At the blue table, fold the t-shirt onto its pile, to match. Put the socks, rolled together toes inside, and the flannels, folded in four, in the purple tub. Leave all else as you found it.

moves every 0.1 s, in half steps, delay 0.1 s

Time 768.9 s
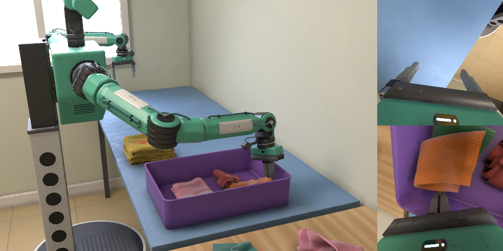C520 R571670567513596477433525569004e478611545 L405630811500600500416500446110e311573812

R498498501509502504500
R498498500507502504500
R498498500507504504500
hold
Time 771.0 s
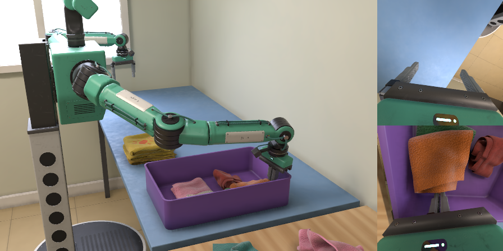C520 R571672567494599513440486579004e483613551 L405630810500600500416500446110e311573812

R499512498485502492500e496494491
R499514494485502492500e498496493
R501514496487502495500
R501512496489502495500
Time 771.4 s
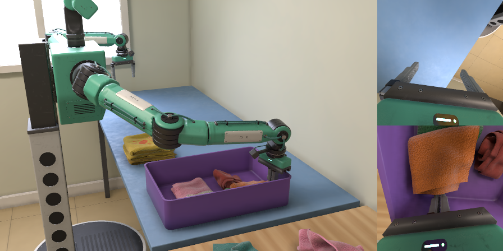C520 R572676566498600503441497580004e482613550 L405630810500600500416500446110e311573812

R499506498
hold
hold
hold
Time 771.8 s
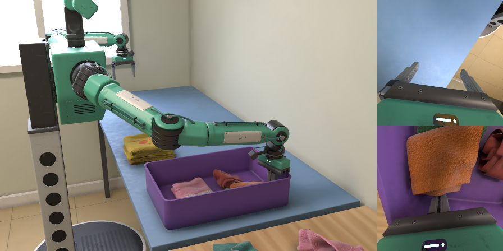C520 R572677566500600500441500581004e481613549 L405630810500600500416500446110e311573812

R498498500500500500512
hold
hold
hold
R498498500498500500516
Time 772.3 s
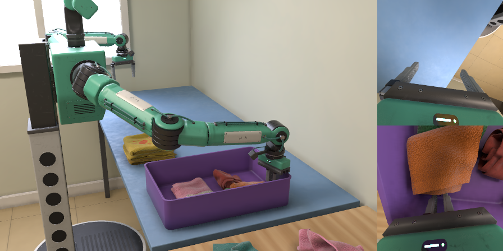C520 R572677566500600500441499581016e481613549 L405630811500600500416500446110e311573812

hold
R500496500
R500494500
R502490500
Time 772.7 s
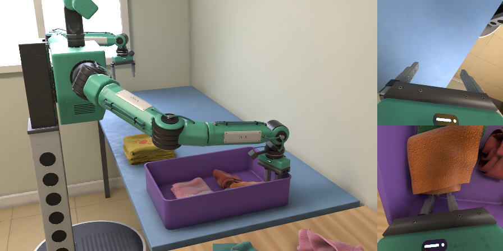C520 R572676566500600500441500581032e481613549 L405630811500600500416500446110e311573812

R504480501
R503470503
R501462502
R498458500
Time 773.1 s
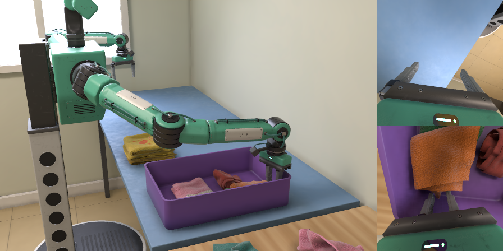C520 R573672566500600500441500581032e482611550 L405630811500600500416500446110e311573812

R497454497
R493454496
R488456497
R486462497
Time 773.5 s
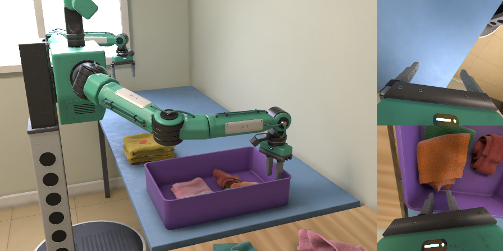C520 R572662566500600500441500581032e481608547 L405630810500600500416500446110e311573812

R490478498
R496492499
hold
hold
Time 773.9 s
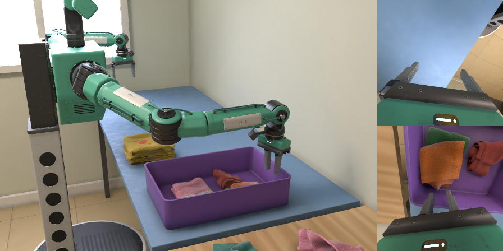C520 R571659565500600500441500581032e481607546 L405630810500600500416500446110e311573812

R494498499500494500503
R489498495500486500507
R487498495502482500500
R487498495502480500504
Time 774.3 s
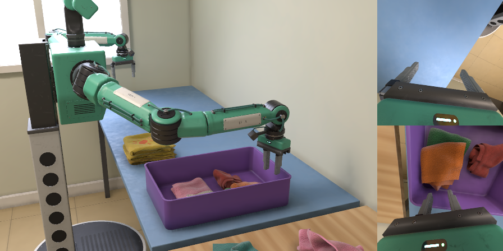C520 R570659565500600500436500576039e479607545 L405630811500600500416500446110e311573812

R485498494500478498500
R483498494500476498505
R481498493500474500500
R481498493500472500506
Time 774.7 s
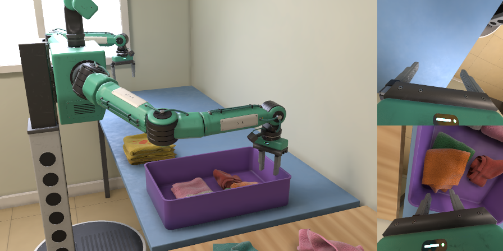C520 R567659564500600500423500564048e476607542 L405630810500600500416500446110e311573812

R481500493500470500500
R479498493500468500506
R478498491502468500500e484486482
R477498492502468500506e485488484
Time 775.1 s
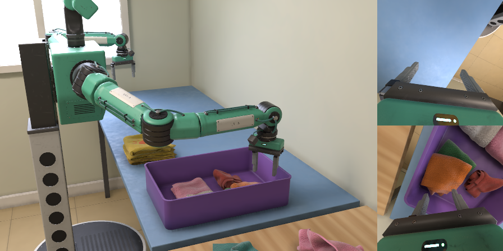C520 R563659562500600500410500545060e473605538 L405630811500600500416500446110e311573812

R478498491500466500500
R479500493500466500500
R479500493500466500500
R477500492500466498500
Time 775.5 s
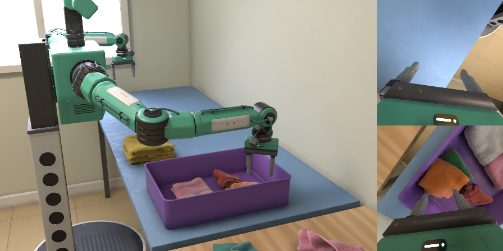C520 R558659561500600500402500520066e469604534 L405630810500600500416500446110e311573812

R478504491502466499500
R478506491502466500503
R479510493500468500500
R479512493500470500500
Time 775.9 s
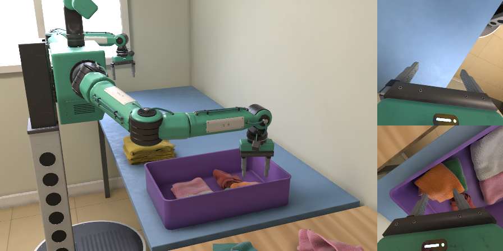C520 R554660559500600501400500494069e465602531 L405630810500600500416500446110e311573812

R481514493500470500500
R481514493500472500500
R483514494500474500500
R483514494500474500500
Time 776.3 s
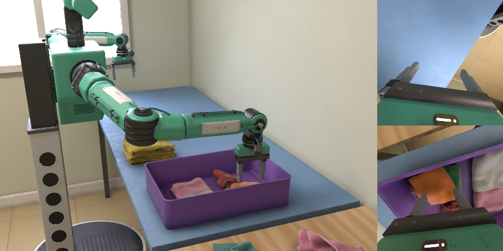C520 R550664558500600500404500472069e462601529 L405630810500600500416500446110e311573812

R484514496500476500500
R487512495500480500500
R487510495500482500500
R489508495500486500500
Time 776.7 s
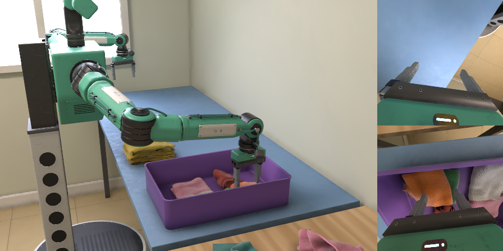C520 R547667557500600500410500456069e460601527 L405630810500600500416500446110e311573812

R492504498500492500500
hold
hold
hold
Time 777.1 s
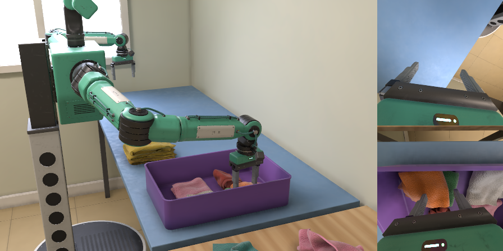C520 R546668556499600500413500451069e460601527 L405630810500600500416500446110e311573812

R498506501
R498514501
R498520501
R498522501
R496524501
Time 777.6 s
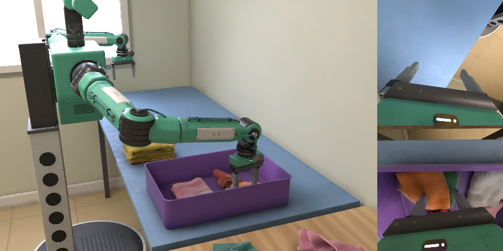C520 R546672557499600500413499451069e460602527 L405630810500600500416500446110e311573812

R496522501
R496520501
R498516501
R498510501
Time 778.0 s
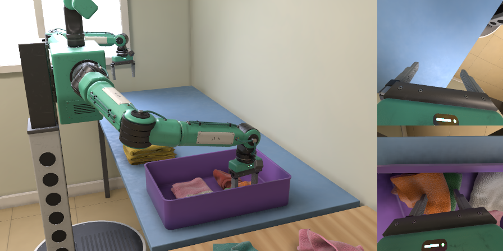C520 R546676557500600500413500452069e460603528 L405630811500600500416500446110e311573812

hold
hold
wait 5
R496502501
R496500501
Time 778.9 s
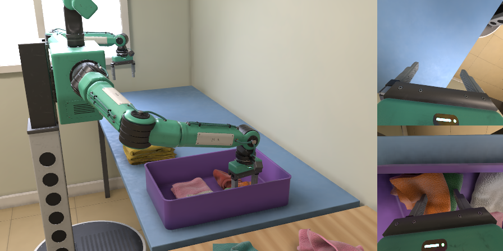C520 R546677557500600500412501452069e460603527 L405630811500600500416500446110e311573812

hold
hold
R496500499
R498500501500498500493
R501500502
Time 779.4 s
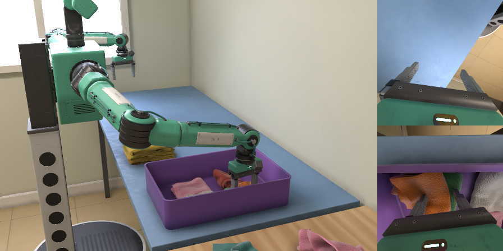C520 R546676557501600500413501451063e460603527 L405630811500600500416500446110e311573812

R503500503500500502491
R503500503
R503500503500500502490
R505500505500500502490
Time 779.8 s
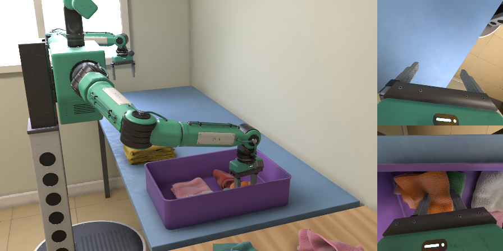C520 R547676558500600500413500451044e461604528 L405630811500600500416500446110e311573812

R505500503500500500495
R507500504
R505500503500500500492
R505500505
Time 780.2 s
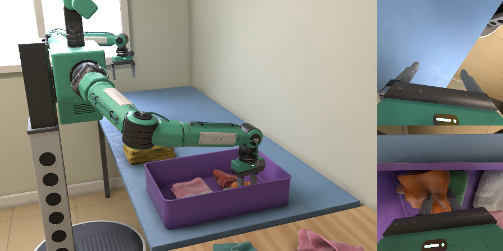C520 R548676559500600500413501451032e462605529 L405630811500600500416500446110e311573812

R505500503500500502494
R505500503
R505502503500500500492
R505500503
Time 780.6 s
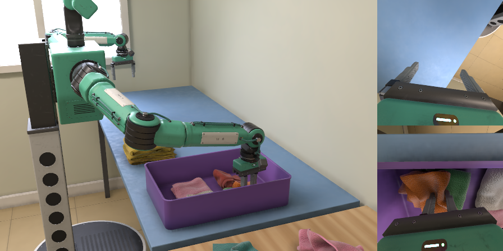C520 R550676560500600500413500451018e464606530 L405630811500600500416500446110e311573812

R505498503500500500494
R507500506
R507500506500500500493
R505500503
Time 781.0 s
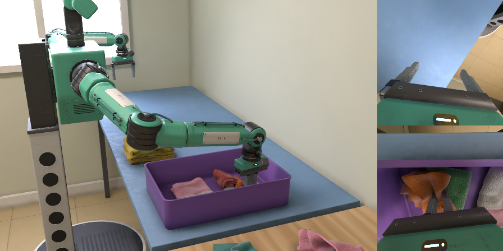C520 R551676560500600500413500452010e465607532 L405630811500600500416500446110e311573812

R502500500500500500495
R500500500500500500495
R500500500500500500495
hold
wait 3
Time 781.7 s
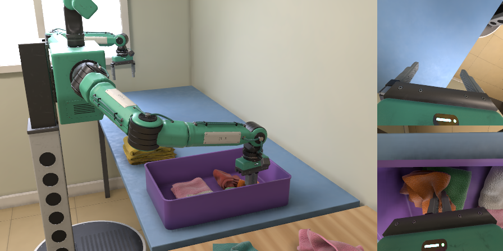C520 R552676561500600500412500452009e465607532 L405630811500600500416500446110e311573812

hold
R500490500
R501480502500502500500
R503474503500504500500
R503470503500504500500
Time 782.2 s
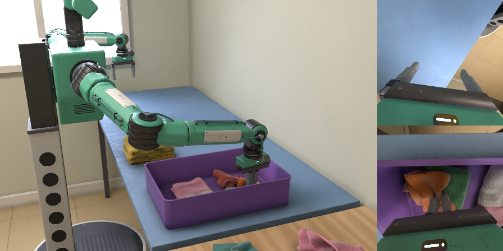C520 R552672561500600500412500453009e465606532 L405630810500600500416500446110e311573812

R505464503500504500500
R506460501500506500500
R505460503500506500500
R505458503500506500500
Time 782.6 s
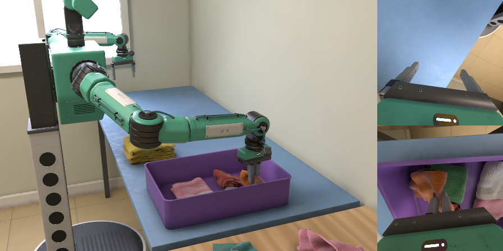C520 R554665562500600500410500456009e466605532 L405630810500600500416500446110e311573812

R505456505500506500500
R505456505500506500500
R505456505498508500500
R505456505498508500500
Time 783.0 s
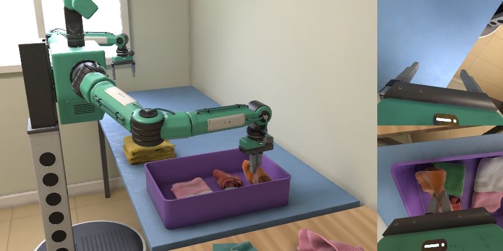C520 R555655563500600500408500461009e468603533 L405630810500600500416500446110e311573812

R503458505500506500500
R503460505500506500500
R503464505500506500500
R501468504500506500500
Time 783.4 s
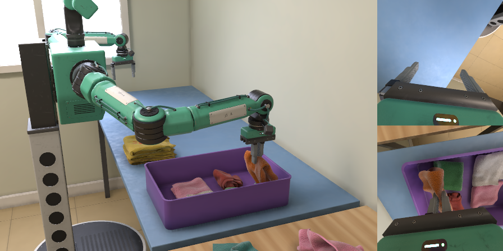C520 R557647564500600500407500464009e470602534 L405630810500600500416500446110e311573812

R501472504500506500500
R501476502
R500486502
R498494501500502500500
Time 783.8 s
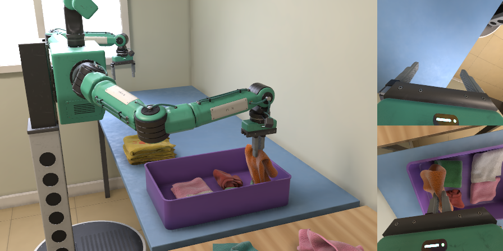C520 R557643565500600500406500466009e471601535 L405630811500600500416500446110e311573812

R498498500
hold
hold
hold
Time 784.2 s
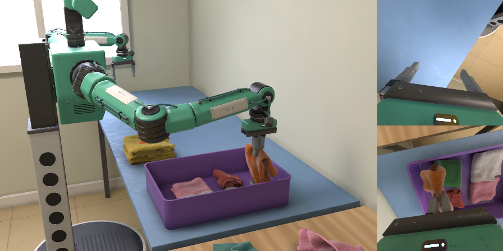C520 R557643565500600500406500467009e471601535 L405630810500600500416500446110e311573812

hold
hold
hold
hold
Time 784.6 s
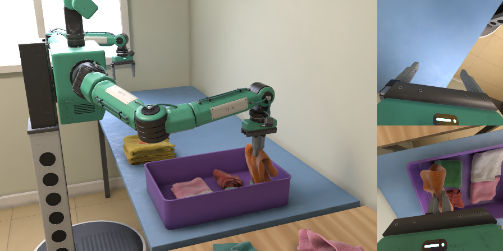C520 R557643565500600500406500467009e471601535 L405630810500600500416500446110e311573812

R506498501
R512498503
R518498504500502500500
R519496505
